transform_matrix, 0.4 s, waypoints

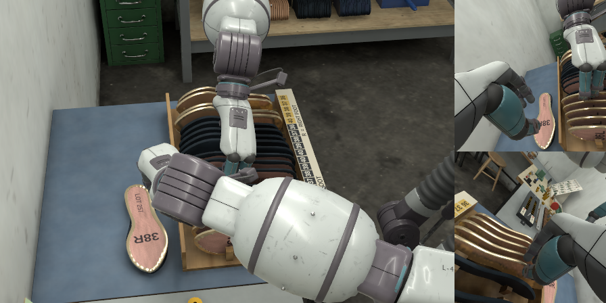R 590 146 106, 22 7 -97, 4 100 8, 8, tips 21 41 154, 29 69 155, 6 71 154. L 708 259 191, 0 -27 -96, -39 89 -25, 35, tips 21 -30 153, 30 -86 154, 6 -86 154. Base. Camera 712 1062 993, -10 -75 -66, -99 12 1
right matrix: -0.975 0.035 0.218 0.590 0.052 0.996 0.071 0.146 -0.214 0.081 -0.973 0.106; gripper: 0.008; thumb: 0.021 0.041 0.154; index: 0.029 0.069 0.155; middle: 0.006 0.071 0.154
left matrix: -0.921 -0.390 0.004 0.708 -0.377 0.886 -0.271 0.259 0.102 -0.251 -0.963 0.191; gripper: 0.035; thumb: 0.021 -0.030 0.153; index: 0.030 -0.086 0.154; middle: 0.006 -0.086 0.154
base: 0.000 0.000 0.000

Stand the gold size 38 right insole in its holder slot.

right matrix: -0.974 0.070 0.216 0.595 0.086 0.994 0.065 0.142 -0.210 0.082 -0.974 0.141; gripper: 0.038; thumb: 0.021 0.027 0.154; index: 0.029 0.087 0.155; middle: 0.006 0.088 0.155
left matrix: -0.771 -0.637 0.003 0.686 -0.622 0.752 -0.219 0.259 0.137 -0.171 -0.976 0.206; gripper: 0.036
